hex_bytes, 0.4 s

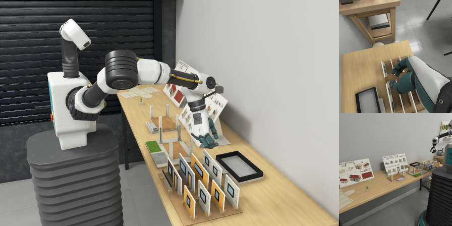R 174 517 977, 54 79 29, -26 48 -84, 17, tips 15 32 123, 23 64 124, 6 64 124, -10 40 65, -21 39 58. Base. Camera 788, 0 38 92, 100 0 0

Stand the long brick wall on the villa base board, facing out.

66F97E8F16EF68AB17B9B7F778E81D80A84581480084681480180281E80580081D800800800
